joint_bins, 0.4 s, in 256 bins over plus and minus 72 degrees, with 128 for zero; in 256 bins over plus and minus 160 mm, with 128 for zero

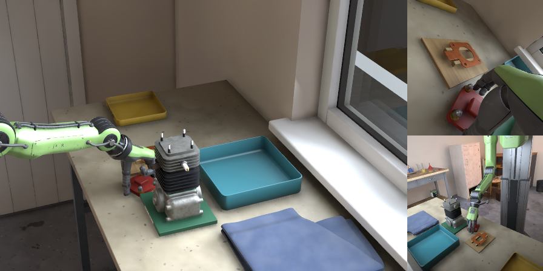R joints 5 -3 71 -38 -15, 503 -133 13, 4 -11 -99, 98 21 2, 87, tips 14 -5 125, 24 99 126, 6 95 125, -10 40 65. Torso joints 856. Base. Camera -218 -1414 1039, 50 69 -52, 81 -58 1

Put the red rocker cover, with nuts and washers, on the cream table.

127 128 131 126 128 181 128 129 128 128 127 128 128 127 128 128 128 126 128 128 128 128
